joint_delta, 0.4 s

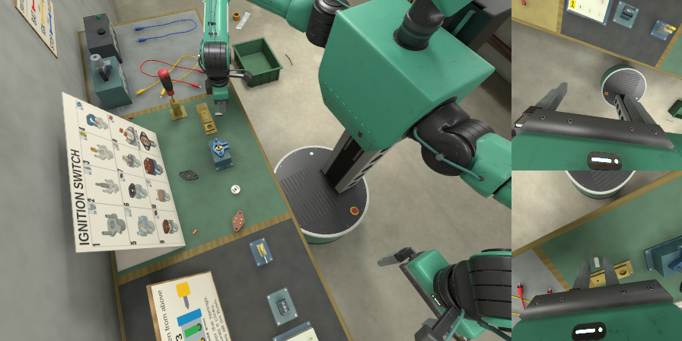R joints 93 68 -98 132 87 -85 -95, 423 -293 53, 1 0 -100, 36 93 1, 25. L joints 9 105 14 126 116 -98 38, 371 421 255, 0 0 -100, 0 -100 0, 110. Torso joints 578. Base. Camera 631 279 765, -24 -37 -90, -87 49 3

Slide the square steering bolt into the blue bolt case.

R484505492500480512496500 B500500500
